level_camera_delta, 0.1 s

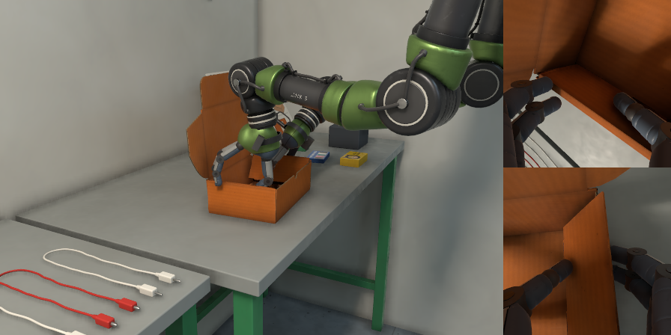R 50 339 1157, -50 84 22, 41 0 91, 36, tips 0 -24 144, 12 29 146, -12 29 146. L -37 316 956, -45 89 6, 88 46 -9, 60, tips 0 37 145, 12 -44 145, -12 -35 147. Base. Camera 387, 0 28 96, 100 1 0

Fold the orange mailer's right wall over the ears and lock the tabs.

R501502504501500501483t500504500i500498500m500498500 L503521497497500492485t500500500i500543492m500500500 B500500500
